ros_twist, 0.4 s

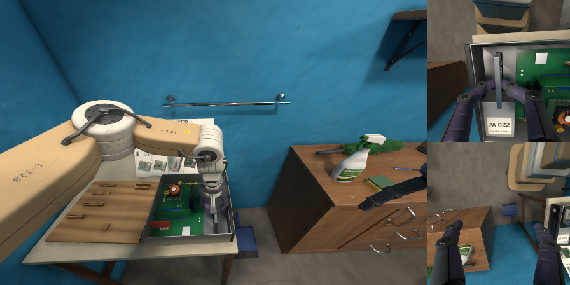R 300 -365 1109, 0 0 -100, 0 100 0, 126, tips 0 -74 146, 0 74 147. L 372 34 882, -5 -6 -100, -15 99 -5, 3, tips 0 9 145, 0 -10 146. Base. Camera 107 8 1393, 79 9 -61, 11 -99 0

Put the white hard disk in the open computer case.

right_twist: {linear: {x: 0.000, y: 0.000, z: 0.000}, angular: {x: 0.00, y: 0.00, z: 0.00}}
right_gripper: {position: 0.126}
right_thumb: {thumb_x: 0.000, thumb_y: 0.000, thumb_z: 0.000}
right_index: {index_x: 0.000, index_y: 0.000, index_z: 0.000}
left_twist: {linear: {x: 0.007, y: 0.001, z: -0.005}, angular: {x: 0.00, y: -0.04, z: 0.00}}
left_gripper: {position: 0.000}
left_thumb: {thumb_x: 0.000, thumb_y: 0.000, thumb_z: 0.000}
left_index: {index_x: 0.000, index_y: 0.000, index_z: 0.000}
cmd_vel: {linear: {x: 0.000, y: 0.000}, angular: {z: 0.000}}
